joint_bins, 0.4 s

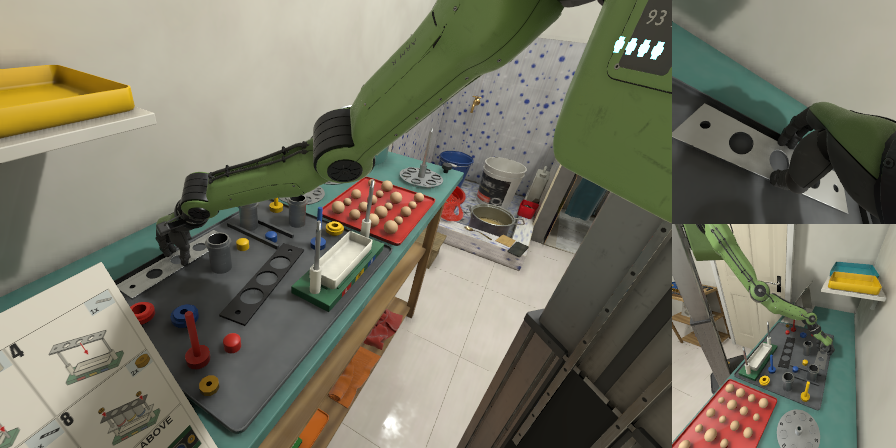R joints 21 31 41 -37 50, 498 -541 23, 2 -2 -100, 57 -82 3, 40, tips 15 25 124, 24 77 126, 7 82 125, -10 41 60. Torso joints 886. Base. Camera 374 152 545, -28 -79 -55, -96 29 7

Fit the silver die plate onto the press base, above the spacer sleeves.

120 131 151 110 137 68 128 128 128 128 128 128 128 128 128 128 129 127 128 128 128 128
